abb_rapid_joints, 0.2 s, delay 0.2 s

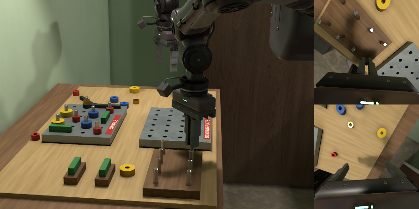R joints 121 61 -134 108 -70 8 -77, 444 -334 119, 0 0 -100, 50 -87 0, 110. L joints 103 52 -123 131 -67 -9 24, 330 193 69, 0 0 -100, 63 -78 0, 8. Torso joints 779. Base. Camera 297 1242 523, 11 -94 -33, -99 -11 0
T_ROB_R: MoveAbsJ [120.7,61.3,-134.1,108.0,-69.9,8.4,-77.3], vmax, fine, tool0;
T_ROB_R: g_MoveTo 110.0;
T_ROB_L: MoveAbsJ [103.4,51.6,-123.3,131.3,-67.3,-8.7,24.4], vmax, fine, tool0;
T_ROB_L: g_MoveTo 8.4;
Set_torso [778.7];
Set_base [0.0,0.0,0.0];

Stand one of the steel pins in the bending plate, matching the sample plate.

T_ROB_R: MoveAbsJ [120.8,61.2,-134.1,107.8,-70.0,8.6,-77.4], vmax, fine, tool0;
T_ROB_L: MoveAbsJ [107.1,44.4,-117.6,131.3,-70.6,-1.0,32.6], vmax, fine, tool0;
T_ROB_L: g_MoveTo 0.3;
Set_torso [777.5];
Set_base [0.0,0.1,0.0];
